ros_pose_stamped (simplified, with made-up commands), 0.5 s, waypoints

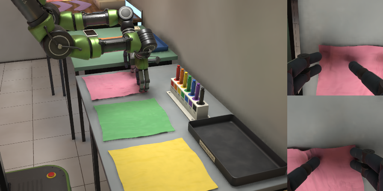R 591 -71 17, 0 0 -100, -1 -100 0, 50, tips 0 -34 145, 12 33 146, -12 32 146. L 587 86 43, 0 0 -100, 0 -100 0, 45, tips 0 32 145, 12 -30 147, -12 -30 146. Base. Camera 216 -1310 634, 26 85 -46, 95 -30 0
right_pose: {position: {x: 0.5908, y: -0.0705, z: 0.0173}, orientation: {x: -1.000, y: 0.004, z: -0.001, w: 0.002}}
right_gripper: {position: 0.0499}
right_thumb: {thumb_x: 0.0000, thumb_y: -0.0343, thumb_z: 0.1451}
right_index: {index_x: 0.0115, index_y: 0.0331, index_z: 0.1463}
right_middle: {middle_x: -0.0115, middle_y: 0.0323, middle_z: 0.1462}
left_pose: {position: {x: 0.5867, y: 0.0859, z: 0.0432}, orientation: {x: -1.000, y: 0.002, z: -0.002, w: 0.002}}
left_gripper: {position: 0.0450}
left_thumb: {thumb_x: 0.0000, thumb_y: 0.0317, thumb_z: 0.1455}
left_index: {index_x: 0.0115, index_y: -0.0305, index_z: 0.1465}
left_middle: {middle_x: -0.0115, middle_y: -0.0302, middle_z: 0.1463}
base: {forward: 0.0000, left: 0.0000, turn_left: 0.000}

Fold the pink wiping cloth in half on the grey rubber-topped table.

right_pose: {position: {x: 0.5901, y: -0.0712, z: 0.0154}, orientation: {x: -1.000, y: 0.007, z: -0.001, w: 0.001}}
right_gripper: {position: 0.0099}
right_thumb: {thumb_x: 0.0000, thumb_y: -0.0084, thumb_z: 0.1374}
right_index: {index_x: 0.0115, index_y: 0.0132, index_z: 0.1417}
right_middle: {middle_x: -0.0115, middle_y: 0.0128, middle_z: 0.1416}
left_pose: {position: {x: 0.5868, y: 0.0861, z: 0.0432}, orientation: {x: -1.000, y: -0.002, z: 0.000, w: 0.002}}
left_gripper: {position: 0.0461}
left_thumb: {thumb_x: 0.0000, thumb_y: 0.0321, thumb_z: 0.1457}
left_index: {index_x: 0.0115, index_y: -0.0306, index_z: 0.1464}
left_middle: {middle_x: -0.0115, middle_y: -0.0303, middle_z: 0.1462}
base: {forward: 0.0000, left: -0.0008, turn_left: 0.000}
